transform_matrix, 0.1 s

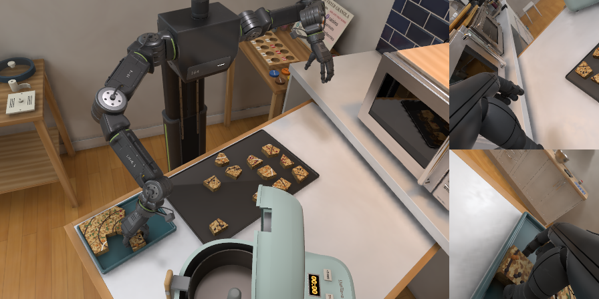R 556 -507 27, 0 -1 -100, 7 -100 1, 28, tips 13 11 105, 12 67 105, 5 38 54, -9 36 48, -18 35 44. L 401 299 297, 0 -1 -100, -100 0 0, 81, tips 13 10 103, 18 -89 104, 3 -90 105, -11 -90 102, -24 -88 86. Base. Camera 1141 -608 991, -58 40 -71, 53 85 5
right matrix: 0.998 0.066 -0.002 0.556 0.066 -0.998 -0.007 -0.507 -0.002 0.007 -1.000 0.027; gripper: 0.028; thumb: 0.013 0.011 0.105; index: 0.012 0.067 0.105; middle: 0.005 0.038 0.054; ring: -0.009 0.036 0.048; little: -0.018 0.035 0.044
left matrix: 0.001 -1.000 0.001 0.401 -1.000 -0.001 -0.008 0.299 0.008 -0.001 -1.000 0.297; gripper: 0.081; thumb: 0.013 0.010 0.103; index: 0.018 -0.089 0.104; middle: 0.003 -0.090 0.105; ring: -0.011 -0.090 0.102; little: -0.024 -0.088 0.086
base: 0.000 0.000 0.000

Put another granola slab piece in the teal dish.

right matrix: 0.998 0.066 -0.002 0.557 0.066 -0.998 -0.007 -0.507 -0.002 0.007 -1.000 0.035; gripper: 0.029; index: 0.013 0.066 0.105; middle: 0.005 0.038 0.059; ring: -0.009 0.035 0.052; little: -0.018 0.033 0.048
